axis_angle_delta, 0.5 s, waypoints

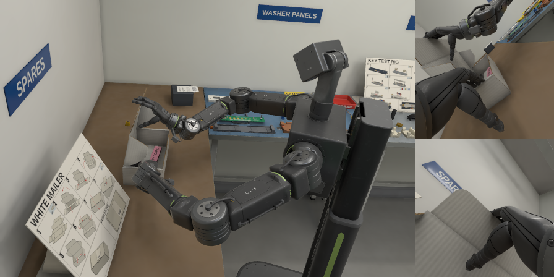R 678 1 1044, 94 26 -23, 22 7 97, 81, tips 12 -11 103, 18 97 101, 3 90 105, -11 90 102, -23 91 84. L 559 135 875, 14 -34 -93, -32 87 -37, 81, tips 13 10 103, 17 -88 104, 3 -90 105, -11 -90 102, -24 -88 86. Base. Camera 122 1147 1709, 21 -83 -51, -95 -29 8

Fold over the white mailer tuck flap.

right position: -2.4 -0.7 -6.0; rotation: 0.33 -0.94 0.05 9.3; thumb: 0.0 0.0 0.0; index: -0.1 -1.9 0.6; middle: 0.0 0.0 0.0; ring: 0.0 0.0 0.0; little: -0.1 -0.6 0.3
left position: 0.0 0.1 -0.9; rotation: 0.79 0.60 -0.16 1.8; gripper: 7.2; thumb: 0.0 0.0 0.0; index: 0.2 -0.2 -0.1; middle: 0.2 2.2 0.2; ring: 0.0 0.0 0.0; little: 0.0 0.0 0.0
base: 0.0 0.0 0.0
